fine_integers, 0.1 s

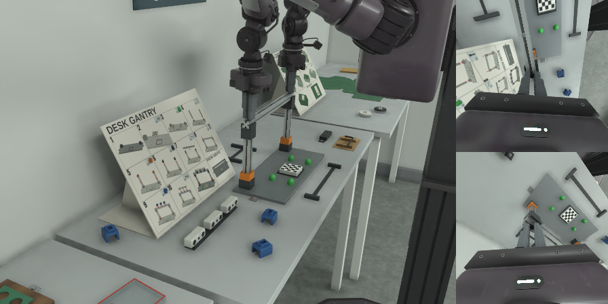R 412 -238 1017, 0 0 -100, -71 71 0, 9. L 411 94 1017, 0 0 -100, -96 27 0, 8. Base. Camera -75 1174 1399, 42 -82 -39, -89 -46 2
41179,-23768,101743,12057,-29004,38,887,41124,9358,101724,-18978,25008,8,843,0,0,0

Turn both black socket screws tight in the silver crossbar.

41199,-23839,101563,4409,-31084,22,0,41117,9364,101671,-12366,28862,16,0,2,-11,0
